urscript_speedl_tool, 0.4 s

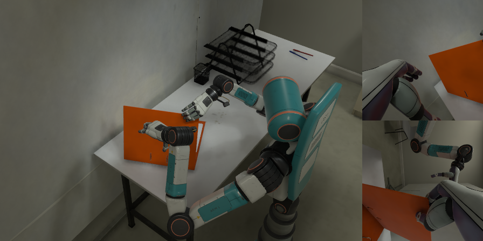R 37 1164 1288, -75 66 2, -22 -22 -95, 0, tips 15 42 122, 21 55 121, 4 55 123, -13 54 119, -28 52 107. L -95 1111 1106, -23 94 25, 63 34 -69, 93, tips 15 10 122, 21 -103 119, 4 -105 123, -13 -106 120, -28 -102 98. Camera 1434, 0 67 74, 100 -1 0

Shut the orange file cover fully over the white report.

speedl(in_tool([-0.059, 0.010, -0.053, -0.02, 0.00, -0.03]), a=5) # right
rq_move(255) # right
set_thumb([0.000, 0.000, 0.000]) # right
set_index([0.000, 0.000, 0.000]) # right
set_middle([0.000, 0.000, 0.000]) # right
set_ring([0.000, 0.000, 0.000]) # right
set_little([0.000, 0.000, 0.000]) # right
speedl(in_tool([0.000, 0.000, 0.000, 0.00, 0.00, 0.00]), a=5) # left
rq_move(0) # left
set_thumb([0.000, 0.000, 0.000]) # left
set_index([0.000, 0.000, 0.000]) # left
set_middle([0.000, 0.000, 0.000]) # left
set_ring([0.000, 0.000, 0.000]) # left
set_little([0.000, 0.000, 0.000]) # left
